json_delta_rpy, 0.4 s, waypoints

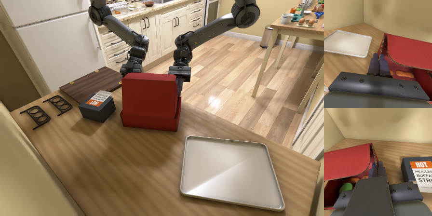R 287 -56 1007, 92 18 -34, 20 -98 0, 6. L 241 162 1006, 92 21 -34, 22 -97 1, 6. Base. Camera 809 366 1430, -69 -34 -64, -40 92 -6

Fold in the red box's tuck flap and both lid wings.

{"right": {"position": {"x": -15.6, "y": 0.3, "z": -25.3}, "rotation": {"roll": 3.0, "pitch": -14.4, "yaw": -0.5}, "grip": 0.00}, "left": {"position": {"x": -13.3, "y": -1.7, "z": -25.2}, "rotation": {"roll": 3.2, "pitch": -14.0, "yaw": -1.3}, "grip": 0.00}, "base": {"forward": -0.4, "left": 0.3, "turn_left": 0.0}}
